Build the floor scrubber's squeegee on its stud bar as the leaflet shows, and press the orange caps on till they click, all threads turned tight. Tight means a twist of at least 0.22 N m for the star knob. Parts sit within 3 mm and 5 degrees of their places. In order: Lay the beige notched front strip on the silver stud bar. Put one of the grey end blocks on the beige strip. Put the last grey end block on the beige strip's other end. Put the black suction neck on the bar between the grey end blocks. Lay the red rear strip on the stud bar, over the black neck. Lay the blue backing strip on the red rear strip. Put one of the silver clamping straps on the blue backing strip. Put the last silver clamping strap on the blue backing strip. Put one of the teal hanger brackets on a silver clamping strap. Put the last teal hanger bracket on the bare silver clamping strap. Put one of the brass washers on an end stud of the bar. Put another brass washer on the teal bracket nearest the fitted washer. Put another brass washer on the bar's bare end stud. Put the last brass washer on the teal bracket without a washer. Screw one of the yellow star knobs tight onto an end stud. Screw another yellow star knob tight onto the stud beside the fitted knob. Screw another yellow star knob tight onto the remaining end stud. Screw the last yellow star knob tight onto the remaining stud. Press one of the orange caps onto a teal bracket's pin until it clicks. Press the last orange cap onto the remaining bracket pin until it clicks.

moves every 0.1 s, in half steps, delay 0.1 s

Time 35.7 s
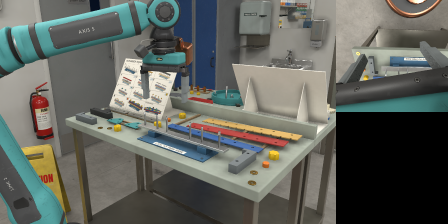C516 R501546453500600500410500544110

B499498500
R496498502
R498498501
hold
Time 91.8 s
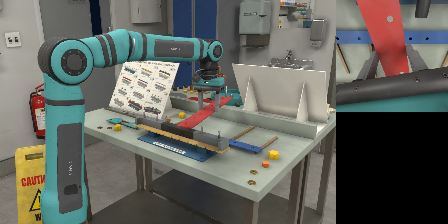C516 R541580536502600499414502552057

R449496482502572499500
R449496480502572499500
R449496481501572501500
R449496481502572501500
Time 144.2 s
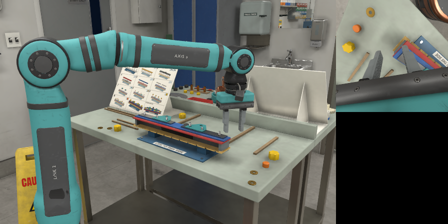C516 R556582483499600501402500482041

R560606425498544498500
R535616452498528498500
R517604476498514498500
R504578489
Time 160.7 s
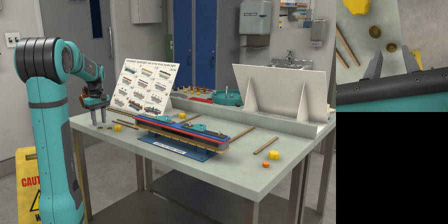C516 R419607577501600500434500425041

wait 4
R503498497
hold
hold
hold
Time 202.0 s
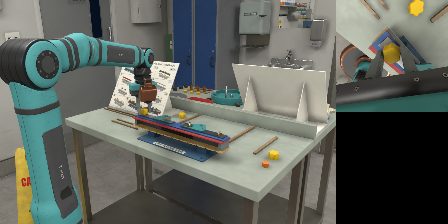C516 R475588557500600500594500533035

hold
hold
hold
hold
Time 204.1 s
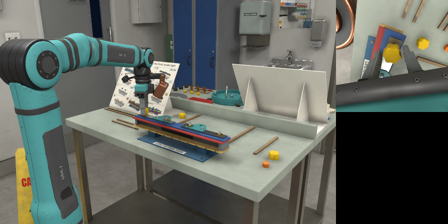C516 R475587557500600500504500600044

R500498498500352500500
R499498497500352500500
R498498499500352500500
R499498499501354501500
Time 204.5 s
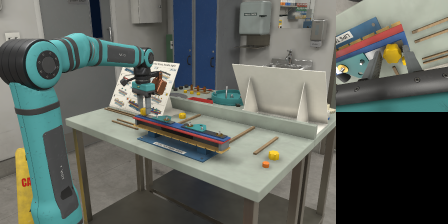C516 R475587557500600500428501570044

R499498498501354502500
R499498498501354502500
R500498498500352500500
R500498498500352500500
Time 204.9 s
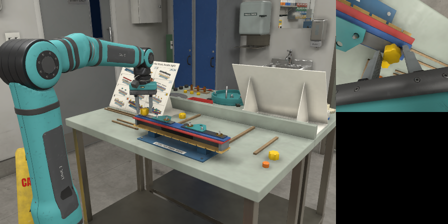C516 R475588557500600500400500494044

R501498498500352500500
R499498497500352500500
R498498499500354500500
R499498498500354500500
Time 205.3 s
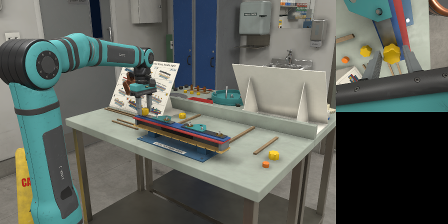C516 R475588557500600500438500422044

R499498498500354500500
R499498498500352500500
R500498498500352500500
R500498498498352500500
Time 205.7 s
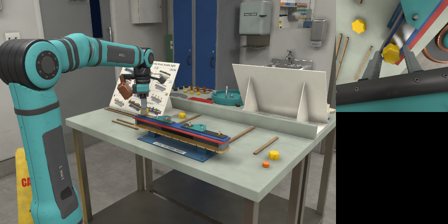C516 R475588557500600501516501401044

R501498498498378499500
R500498500500422500500
hold
R499498498500490500500
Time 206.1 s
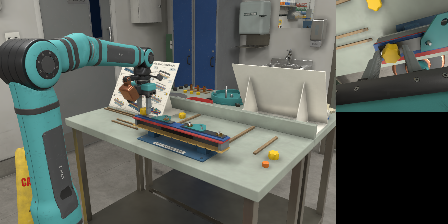C516 R475588557500600500577500436044

R499498498500498500460
R499498498500500500460
R499498498500500500462
hold
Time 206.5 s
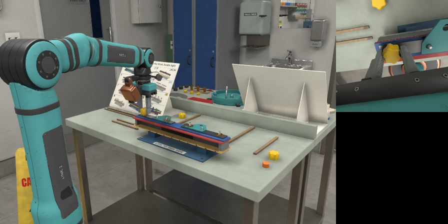C516 R475588557500600500580500440035

R500498497500526500500
R500498497500570500500
R500496497500612500500
R500496497500636500500
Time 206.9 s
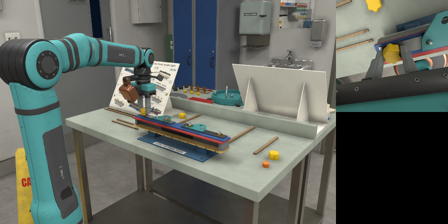C516 R475588557500600500572500430035

R500496497500646500500
R499496497500648500500
R500496498500648500500
R500496496500648500500
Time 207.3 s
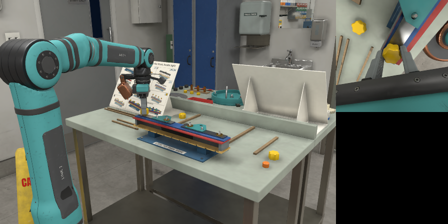C516 R475588557500600500491500400035

R499496496500648500500
R501496497500648500500
R500496497500648500500
R500496497500648500500
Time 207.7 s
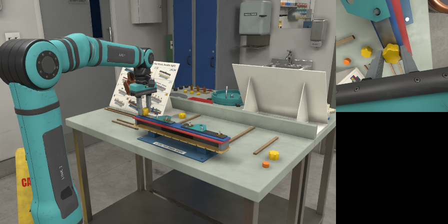C516 R475588557500600500427500432035

R499496497500648500500
R499496496500648500500
R500496496500648500500
R500496496500646500500
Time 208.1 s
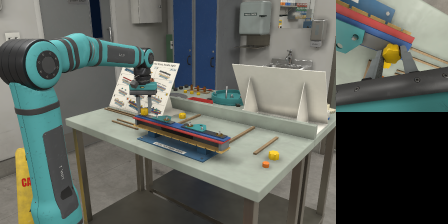C516 R475588557500600500402500519035

R499496496500646500500
R500496496500646500500
R500496497500648500500
R500496497500648500500
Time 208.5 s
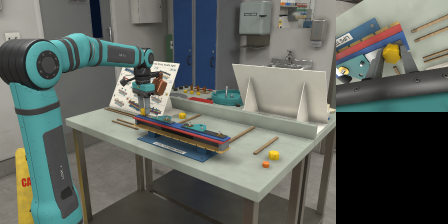C516 R475588557500600500448500585035

R499496497500648500500
R499496498500648500500
R500496496500648500500
R499496496500648500500
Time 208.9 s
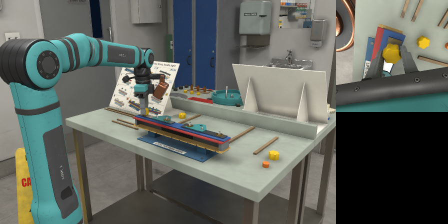C516 R475588557500600500529500596035

R499496498500646500500
R501496497500646500500
R500496497500646500500
R499494497500648500500
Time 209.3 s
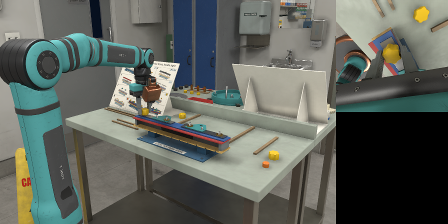C516 R475588557500600500590500543035

R499494497500624500500
R500494498500578500500
R500494498500536500500
hold
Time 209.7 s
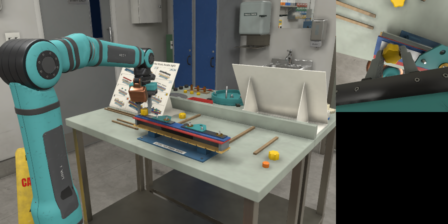C516 R475588557500600500599500484035

hold
hold
R500494498500500500510
R500494498500500500509
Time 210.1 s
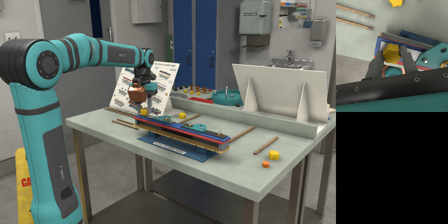C516 R475588557500600500598500479035

hold
R500498498
R500500498500492500500
R500500498500456500500
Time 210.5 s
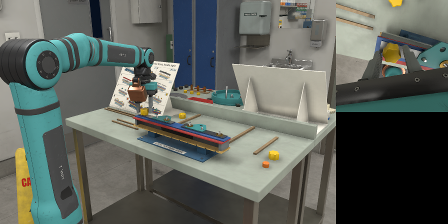C516 R475587557500600500598500479044

R500498498500412500500
R500498498500378500500
R500498498500364500500
R498498498500360500500
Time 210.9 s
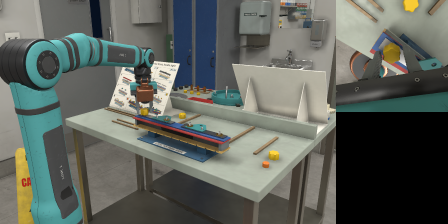C516 R475587557500600500599500517044

R499498497500360500500
R498498499501360498500
R499498499501360499500
R499498498502358499500
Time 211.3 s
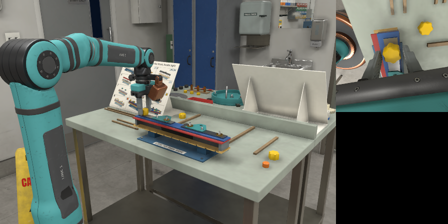C516 R475588557500600500549500587044

R499498498500358500500
R500498498500358500500
R500498498500360500500
R500498498500360500500
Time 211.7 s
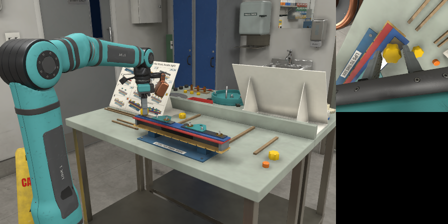C516 R475588557500600500471500596044

R499496497500368500500
R499498497500404500500
R499498499501446501500
hold
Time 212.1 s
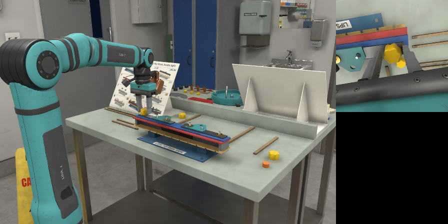C516 R475588557501600500417501556044

R499498498501496502460
R499498498500500500460
R501498497500500500465
hold
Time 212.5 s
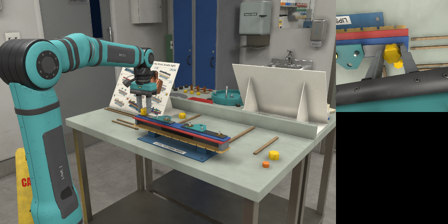C516 R475588557500600500415500552035

R501498497500508500500
R501498497500546500500
R501498497500588500500
R500498497500622500500
R500498497500636500500
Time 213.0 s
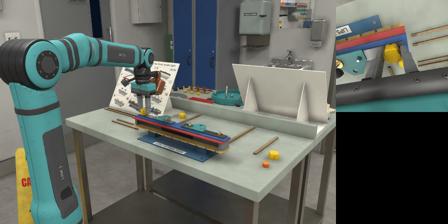C516 R475588557500600500433500574035

R500498497500642500500
R501496498500642500500
R501496498500642500500
R500496496500642500500
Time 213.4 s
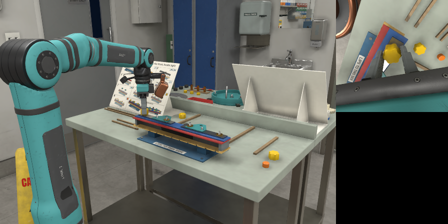C516 R475588557500600500505500600035

R499496496500642500500
R501496496500644500500
R501496497500644500500
R500496497500644500500
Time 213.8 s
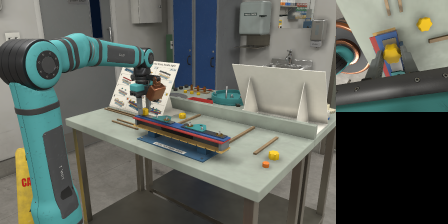C516 R475588557500600500567500574035

R501496496500644500500
R500496496500638500500
R500496498500602500500
hold
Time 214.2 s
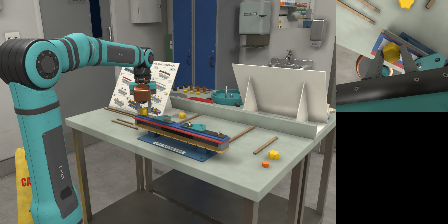C516 R475588557500600500600500496036

R500498500
hold
hold
hold
R500498498500504500511
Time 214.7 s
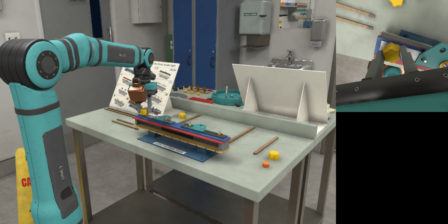C516 R475588557500600500598500481035

hold
hold
hold
hold
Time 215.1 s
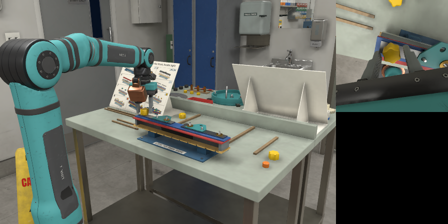C516 R475588557500600500598500479046

hold
R500472500500498500500
R502446502500492500506
R506418511500470500500
R512410520500446500500
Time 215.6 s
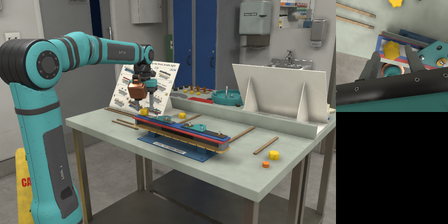C516 R475583557500600500598500481052

R520430533500418500500
R525460540500398500500
R528486545500388500500
R528496546500384500500
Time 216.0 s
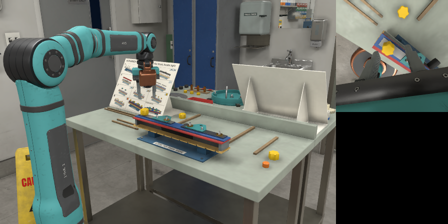C516 R478573563500600500596500527052

R528498546500384500500
R527498545502382501500
R528502545502382501500
R528514544501386499500
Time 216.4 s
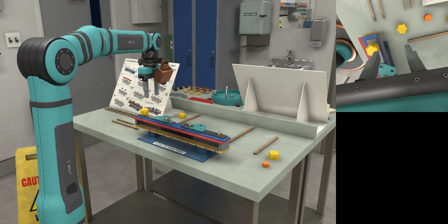C516 R483572571500600499560501580052

R523556537502404499500
R517602530502426499500
R508632516500454500500
R505636507500476500500
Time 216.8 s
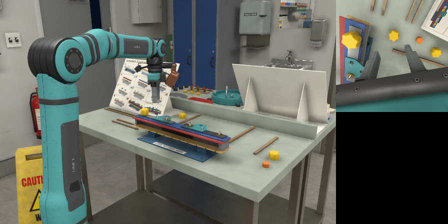C516 R487583577500600500511500599052

R502612500
R500580498502496500500
R498544498
hold
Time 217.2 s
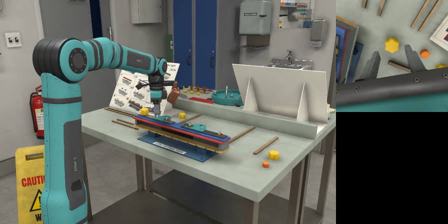C516 R487601578500600500503500600052

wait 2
R500498498
hold
R500506498
R500518498
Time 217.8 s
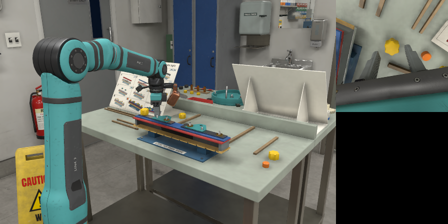C516 R487603578500600500503500600052

R500532498
R498542498
R498540498
R498530498
